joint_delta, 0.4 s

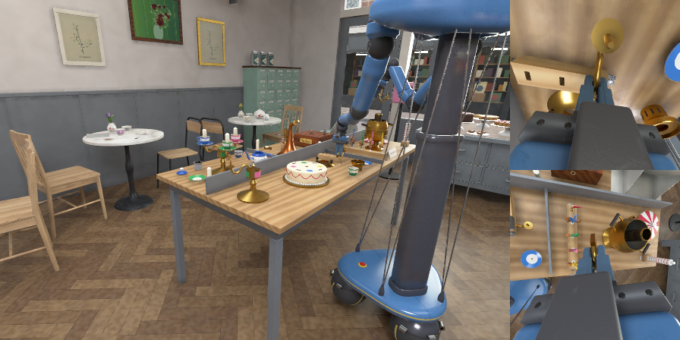R joints -10 35 105 0 -108 -46, 662 -114 442, 52 9 -85, 72 -58 38, 11. L joints -8 26 52 -2 -81 -40, 566 151 57, -3 4 -100, -75 -66 0, 11. Torso joints 785. Base. Camera -1256 945 555, 94 -11 -31, -12 -99 1

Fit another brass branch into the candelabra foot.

R500500501499499500489 L501476617500408495489 B500500500
